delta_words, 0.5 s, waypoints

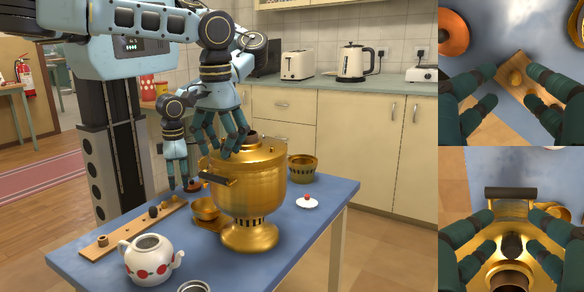R -10 220 629, 0 100 0, -79 0 61, 32, tips 19 -24 131, 19 24 132, -19 24 131, -19 -24 131. L -142 406 882, 0 100 0, 18 0 -98, 28, tips 19 22 131, 19 -22 131, -19 -22 131, -19 22 131. Base. Camera 476, -2 33 95, 100 6 0

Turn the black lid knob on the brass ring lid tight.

R right 0 tipaway 0 close 26t500513500i500487500m500477493r500524493 L right 0 close 1t500500500i500500500m500500500r500500500 B500500500
